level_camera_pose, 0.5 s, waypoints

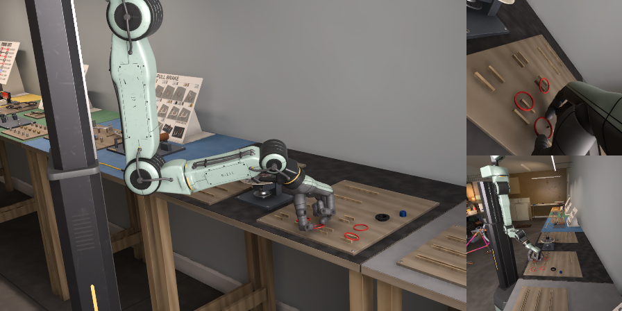R 179 688 1507, 15 97 -20, 74 2 67, 19, tips 22 29 129, 23 82 130, 8 53 78, -13 50 70. Base. Camera 691, -2 29 96, 100 8 0
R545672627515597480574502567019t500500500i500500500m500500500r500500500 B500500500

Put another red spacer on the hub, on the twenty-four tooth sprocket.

R545667627515597480574502567004t501503499i501496499r500500499
